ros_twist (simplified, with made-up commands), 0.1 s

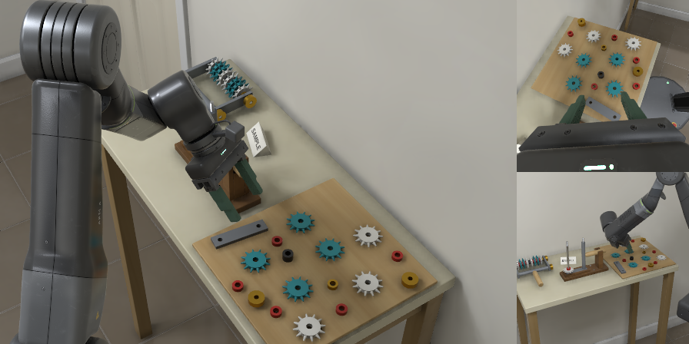R 532 53 117, 6 -56 -83, -99 -11 0, 66. Camera -207 -527 1102, 58 43 -70, 59 -80 0

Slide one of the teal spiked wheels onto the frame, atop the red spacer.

twist: {linear: {x: -0.070, y: -0.114, z: -0.129}, angular: {x: 0.02, y: 0.03, z: -0.12}}
gripper: {position: 0.066}
